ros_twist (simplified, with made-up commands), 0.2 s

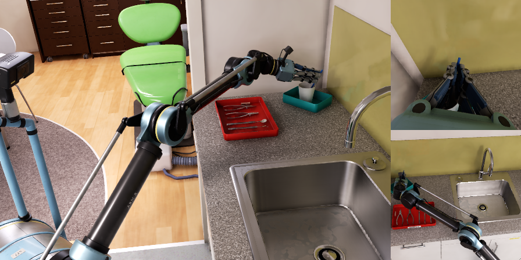R 363 1115 132, 68 66 -30, 59 -75 -30, 5. Camera 1026 -324 752, -59 65 -48, 76 65 -6

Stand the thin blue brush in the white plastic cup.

twist: {linear: {x: 0.000, y: 0.004, z: -0.004}, angular: {x: 0.00, y: 0.00, z: 0.00}}
gripper: {position: 0.021}
